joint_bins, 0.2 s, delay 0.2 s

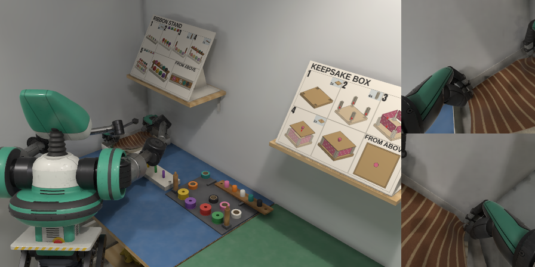R joints 94 25 -64 29 116 -37 -62, 846 -231 46, 43 21 -88, 71 52 47, 0, tips 15 44 123, 20 56 126, 3 54 124, -13 50 122, -28 52 109. L joints 105 -11 -94 49 36 -86 106, 713 -82 49, 32 2 -95, -76 -59 -27, 0, tips 17 -43 122, 21 -57 125, 4 -54 124, -13 -51 122, -27 -53 109. Torso joints 112. Base. Camera -1283 -538 1165, 88 1 -47, 1 -100 1

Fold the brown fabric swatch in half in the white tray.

128 127 129 126 129 128 125 0 128 128 128 128 128 128 128 128 128 128 128 128 128 128 128 128 128 128 128 128 128 128 0 128 128 128 128 128 128 128 128 128 128 128 128 128 128 128 128 128 128 128
